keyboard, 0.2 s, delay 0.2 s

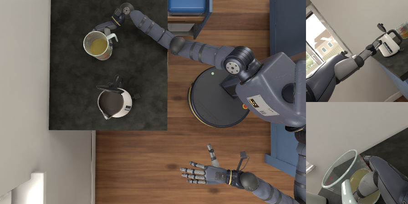R -275 1102 312, -20 26 -94, -98 0 21, 96, tips 15 -13 122, 23 107 120, 3 107 122, -14 104 120, -35 103 103. L 189 985 -256, -61 79 9, 78 62 -12, 45, tips 113 -53 58, 21 -74 125, 5 -153 102, -18 -145 97, -39 -126 81. Camera 1181, 0 100 2, 100 0 0

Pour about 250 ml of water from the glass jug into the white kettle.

R> x5 thumb -5 2 -2 little 2 -7 2 L> x1 thumb 0 -1 0
